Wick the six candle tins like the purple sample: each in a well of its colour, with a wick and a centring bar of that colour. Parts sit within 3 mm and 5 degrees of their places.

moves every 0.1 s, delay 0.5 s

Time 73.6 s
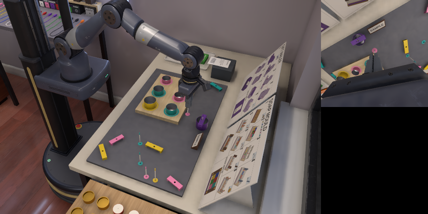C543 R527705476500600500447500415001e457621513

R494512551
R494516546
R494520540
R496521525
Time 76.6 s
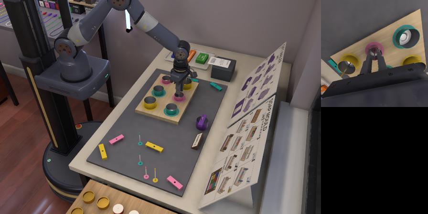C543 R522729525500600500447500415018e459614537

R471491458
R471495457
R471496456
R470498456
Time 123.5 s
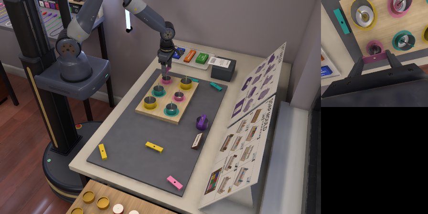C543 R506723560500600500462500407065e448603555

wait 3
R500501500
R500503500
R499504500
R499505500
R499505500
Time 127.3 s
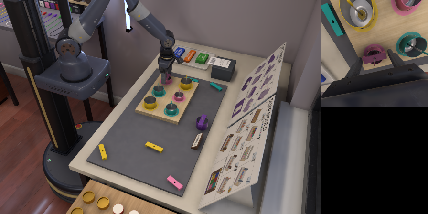C543 R506732560500600500462500407076e453607555

R510486501500487500500
R512490502500484500500
R513494502500482500500
R514496502500481500500
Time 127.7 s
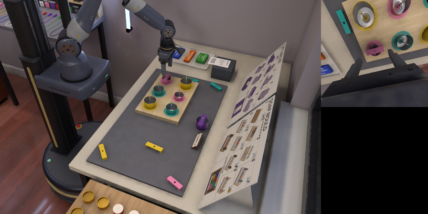C543 R507719560500600500464500407083e447602555

R513498502500481500500
R513500502500482500500
R513500502500482499500
R513501502500482499500
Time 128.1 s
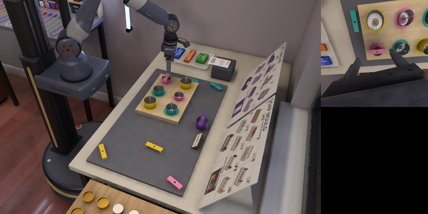C543 R512714561500600500489500401086e447602555

R513502502500482500500
R513502502500481500500
R513503502500481500500
R513503502500482500500
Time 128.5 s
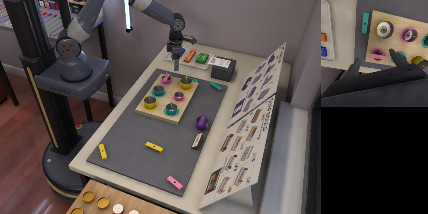C543 R519714562500600500517500401086e451605555

R513504502500482499500
R513505502500482499500
R513507502500482500500
R513508502500483500500
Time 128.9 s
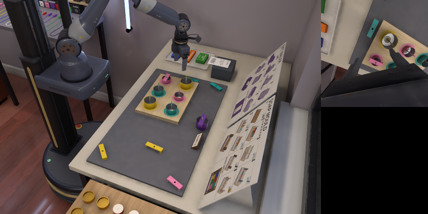C543 R525715563500600500544500410086e455609556

R513510502500483499500
R513512502500482499500
R512515501500483500500
R511518501500484500500
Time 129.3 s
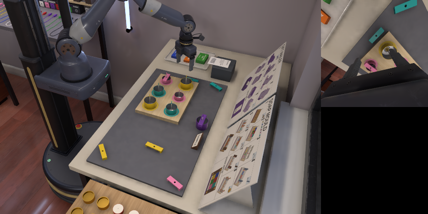C543 R530717564500600500564500423086e459612557

R509522501500487499500
R507524501500490499500
R504523500500494500500
R501519500500497500500
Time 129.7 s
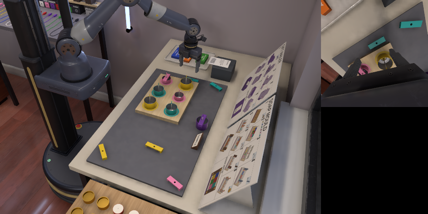C543 R537723565500600500584500446086e465620558

R499510500
hold
R499499499
hold
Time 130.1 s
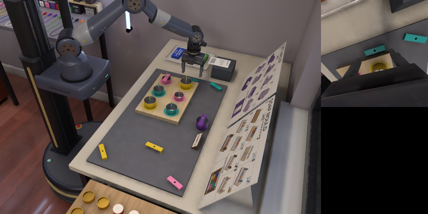C543 R541733566500600500591500459086e469626558

R499500499
R499504501
R500509502
R500511502
R499509500
R499506499
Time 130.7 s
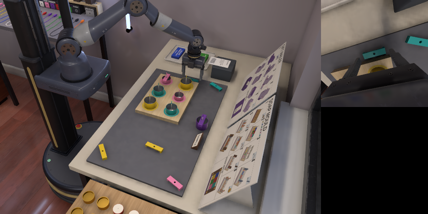C543 R541737566500600500592500461086e471630559

R499504499
hold
R499500500
R499499500500500500480
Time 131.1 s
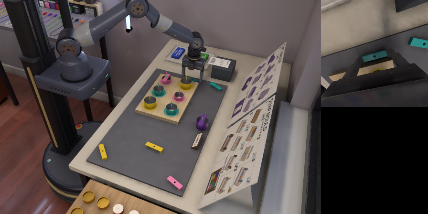C543 R541740567500600500592500461086e473632559

hold
hold
hold
hold
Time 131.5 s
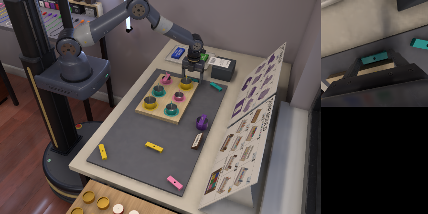C543 R541743567500600500592500461086e473634559

hold
R499485499
R498471499
R496465498500502499500
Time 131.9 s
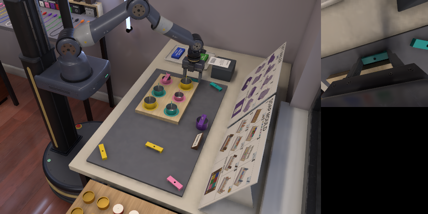C543 R541743567500600500592500461071e473634559

R494466497500504500500
R491468494500508500500
R488471491500512500500
R484476489500515500500
R482480488500517500500
